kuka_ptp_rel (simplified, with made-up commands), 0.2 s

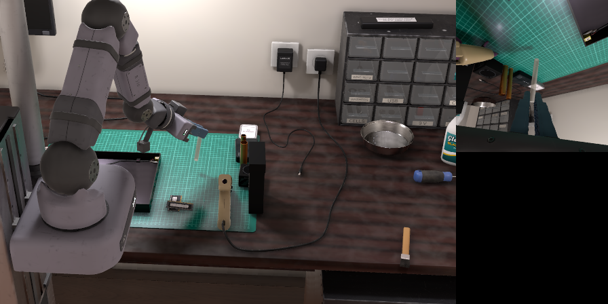R joints -78 40 120 35 -35 -4, 258 521 136, 46 64 -61, -73 67 15, 9. Torso joints 804. Camera 418 -1163 1175, -4 84 -55, 100 6 1

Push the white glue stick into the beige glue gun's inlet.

PTP_REL {A1 0.55, A2 -4.99, A3 4.07, A4 5.49, A5 0.98, A6 2.23}
GRIP(0.5)
